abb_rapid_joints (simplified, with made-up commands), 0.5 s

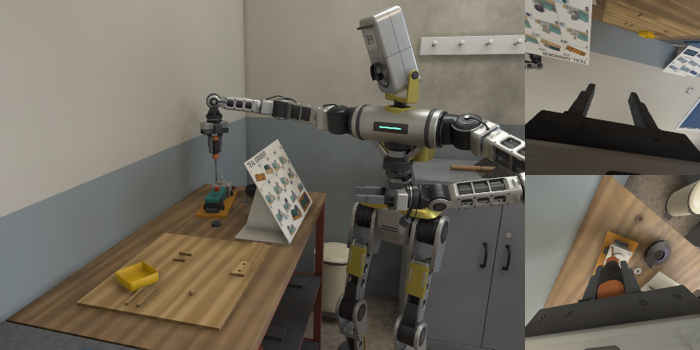R joints 76 101 -68 58 -92 97 68, 207 -730 208, 0 -1 -100, -93 36 -1, 29. L joints 60 63 -90 128 -85 -14 149, 409 47 215, 50 -87 0, 87 50 -1, 60. Torso joints 466. Base. Camera 1433 539 584, -74 -61 -27, -63 77 -1
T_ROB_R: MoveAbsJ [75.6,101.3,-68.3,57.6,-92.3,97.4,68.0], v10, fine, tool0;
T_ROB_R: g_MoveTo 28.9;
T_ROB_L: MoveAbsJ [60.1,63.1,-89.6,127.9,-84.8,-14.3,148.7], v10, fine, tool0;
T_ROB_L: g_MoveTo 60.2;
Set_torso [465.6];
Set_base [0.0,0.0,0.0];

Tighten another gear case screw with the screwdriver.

T_ROB_R: MoveAbsJ [73.6,100.7,-67.5,56.3,-91.6,97.2,134.0], v20, fine, tool0;
T_ROB_R: g_MoveTo 18.9;
T_ROB_L: MoveAbsJ [60.3,63.0,-89.6,128.0,-83.8,-14.2,147.8], v10, fine, tool0;
